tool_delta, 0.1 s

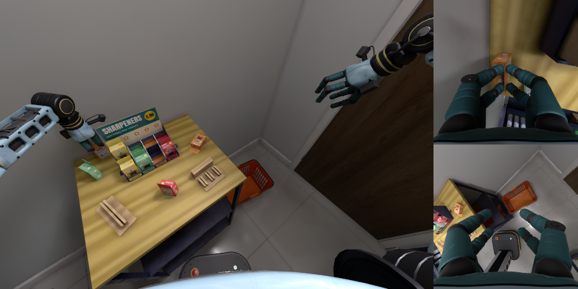R 365 285 441, -29 88 37, 94 33 -4, 44, tips 19 -30 131, 19 30 132, -19 30 131, -19 -30 131. L -503 485 404, -12 98 13, 66 18 -73, 1, tips 19 8 131, 19 -10 131, -19 -8 131, -19 8 131. Base. Camera 575, 0 77 64, 100 0 0

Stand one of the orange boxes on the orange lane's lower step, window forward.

R500500500500500500501t500499500i500501500m500500500r500499500 L500499497500500500499t500495499i500507498m500503498r500497498
